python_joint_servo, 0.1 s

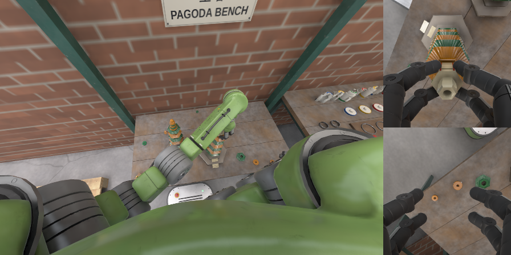R joints 74 -44 86 71 120 148 -8, 167 -504 318, 0 0 -100, 58 81 0, 57, tips 18 -37 146, 18 36 147, -18 36 146, -18 -36 147. L joints -54 11 63 34 52 -137 -45, 379 -212 336, 0 0 -100, 88 48 0, 13, tips 19 14 146, 18 -15 146, -18 -15 146, -18 15 146. Torso joints 821. Base. Camera 96 -11 950, 48 -7 -87, -15 -99 0
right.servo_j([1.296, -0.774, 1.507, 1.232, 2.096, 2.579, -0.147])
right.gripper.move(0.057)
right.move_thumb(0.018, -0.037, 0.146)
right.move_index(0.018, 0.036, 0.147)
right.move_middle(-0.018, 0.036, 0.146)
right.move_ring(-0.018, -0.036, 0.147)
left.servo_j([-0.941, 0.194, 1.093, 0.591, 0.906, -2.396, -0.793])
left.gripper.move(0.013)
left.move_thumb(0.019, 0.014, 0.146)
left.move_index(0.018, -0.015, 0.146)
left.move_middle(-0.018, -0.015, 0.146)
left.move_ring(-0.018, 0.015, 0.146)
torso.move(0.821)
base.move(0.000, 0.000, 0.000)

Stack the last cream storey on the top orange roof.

right.move_middle(-0.018, 0.037, 0.147)
right.move_ring(-0.018, -0.037, 0.147)
left.servo_j([-0.941, 0.191, 1.080, 0.600, 0.895, -2.381, -0.804])
left.gripper.move(0.000)
left.move_thumb(0.019, -0.001, 0.139)
left.move_index(0.019, 0.007, 0.135)
left.move_middle(-0.017, 0.007, 0.135)
left.move_ring(-0.017, -0.008, 0.135)
